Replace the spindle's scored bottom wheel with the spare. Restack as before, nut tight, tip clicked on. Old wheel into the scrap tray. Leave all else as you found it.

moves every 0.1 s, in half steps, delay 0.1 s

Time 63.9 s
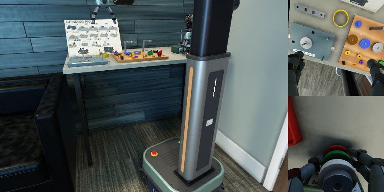C523 R588563615500600500415500447045t500469645i512531647m488531647e624485547 L435506576500600500585500552126t500575645i512426647m488426647e474474511

Rt500499500i500501500m500501500
Rt500498500i500502500m500502500
Rt500497500i500503500m500503500
Rt500497500i500504500m500504500
Rt500491500i500509500m500509500
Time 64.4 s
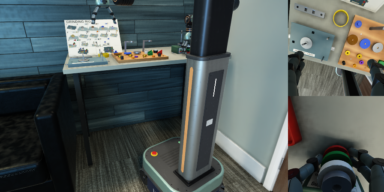C523 R588564616500600500415500447051t500466646i512534647m488534647e624485547 L435506576500600500585500552126t500575645i512426647m488426647e474474511

Rt500493500i500507500m500507500
hold
hold
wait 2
R501474498
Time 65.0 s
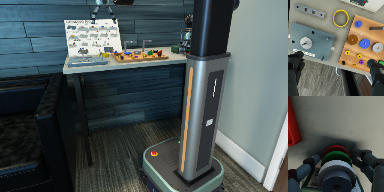C523 R588564615500600500415500447065t500458646i512541647m488541647e624485547 L435506576500600500585500552126t500575645i512426647m488426647e474474511

R501448498
R501420498
R498404499t500504500i500496500m500496500
R494414513t500512500i500488500m500488500
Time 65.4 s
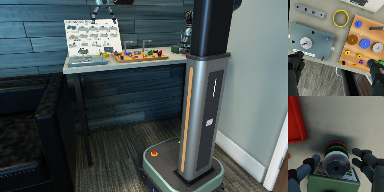C523 R587554615500600500415500447065t500458646i512541647m488541647e628484547 L435506576500600500585500552126t500575645i512426647m488426647e474474511

R489436530t500512500i500488500m500488500
R479456556t500512500i500488500m500488500
R471472577t500502500i500499500m500499500
R466492584t500506499i500495499m500495499
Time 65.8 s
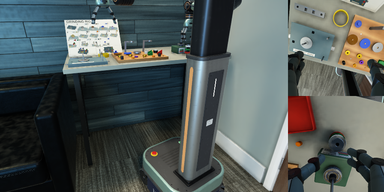C523 R585540622500600500415500447042t500470646i512529647m488529647e628482555 L435506575500600500585500552126t500575645i512426647m488426647e474474512

R467508580t500505500i500495500m500495500
R476524558i500495500m500495500
R487534529t500501500i500499500m500499500
R497532510t500506498i500496499m500496499
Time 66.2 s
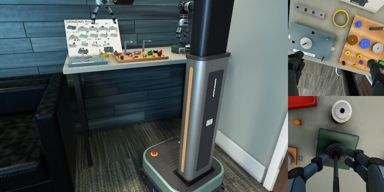C523 R579541639500600499415499447031t500476645i512524647m488524647e614481567 L434506576500600500585500552126t500575645i512426647m488426647e474474511

R500522500t500501500i500498500m500498500
R501510496t500504499i500497499m500497499
R501502498t500498501i500500501m500500501
hold
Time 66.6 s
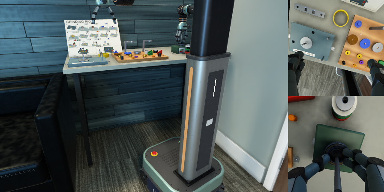C523 R578547640500600500415500447026t500479645i512522646m488522646e612481568 L435506576500600500585500552126t500575645i512426647m488426647e474474511

Rt500502501i500497501m500497501
Rt500504500i500495500m500495500
Rt500505500i500494500m500494500
R501498496t500505500i500494500m500494500
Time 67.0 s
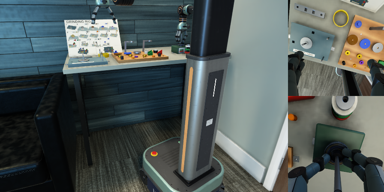C523 R578547640500600500415500447022t500480646i512520647m488520647e612481568 L435506576500600500585500552126t500575645i512426647m488426647e474474511

Rt500505500i500494500m500494500
Rt500505500i500494500m500494500
Rt500501499i500498499m500498499
Rt500506498i500496498m500495498
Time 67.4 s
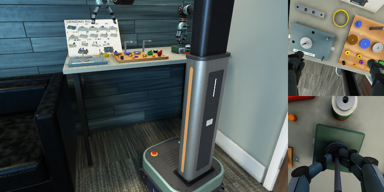C523 R578547640500600500415500447013t500484646i512514647m488515647e612481568 L435506576500600500585500552126t500575645i512426647m488426647e474474511

Rt500511495i500492496m500492496
Rt500514494i500490496m500490496
hold
Rm500490496
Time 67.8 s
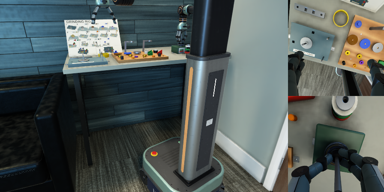C523 R578547640500600500415500447011t500486645i512513646m488514647e612481568 L435506576500600500585500552126t500575645i512426647m488426647e474474511

hold
hold
R501482498
R501464498
R501446498
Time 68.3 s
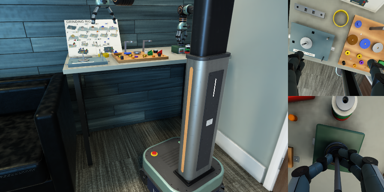C523 R578546640500600500415500447010t500486645i512513646m488514647e612481568 L435506576500600500585500552126t500575645i512426647m488426647e474474511

R501434498
R499426498
R501426498
R501426498
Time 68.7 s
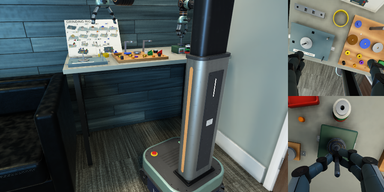C523 R578533640500600500415500447010t500486645i512513646m488514647e615480569 L435506576500600500585500552126t500575645i512426647m488426647e474474511

R501432498
R499446498
R505468497
R534504506
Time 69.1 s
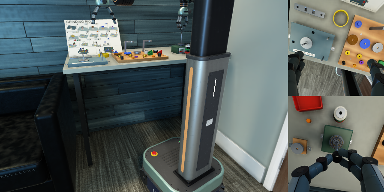C523 R578519640500600500415500447010t500486645i512513646m488514647e617477573 L435506576500600500585500552126t500575645i512426647m488426647e474474511

R565540513
R576564517
R573574516
R569578514
